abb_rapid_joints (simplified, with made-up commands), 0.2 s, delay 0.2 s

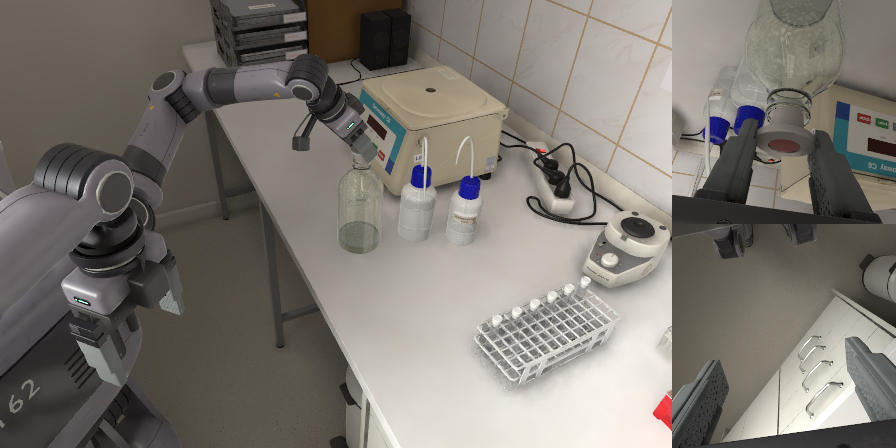R joints 138 1 -87 84 -42 97 -93, 275 47 314, 0 0 -100, 0 100 0, 94. L joints 46 112 -28 104 -97 85 -128, 335 629 246, 34 45 -83, -79 62 1, 42. Torso joints 370. Camera 611 -214 778, -28 72 -64, 93 37 0
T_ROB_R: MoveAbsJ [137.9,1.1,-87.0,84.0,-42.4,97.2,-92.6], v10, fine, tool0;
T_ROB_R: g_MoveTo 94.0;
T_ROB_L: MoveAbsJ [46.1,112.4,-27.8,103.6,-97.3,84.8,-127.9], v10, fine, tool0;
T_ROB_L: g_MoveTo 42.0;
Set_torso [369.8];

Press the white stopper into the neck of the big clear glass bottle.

T_ROB_R: MoveAbsJ [137.8,0.7,-87.0,83.5,-42.5,97.3,-92.7], v10, fine, tool0;
T_ROB_L: MoveAbsJ [47.5,113.2,-33.7,105.5,-98.1,80.6,-126.3], v150, fine, tool0;
T_ROB_L: g_MoveTo 32.0;
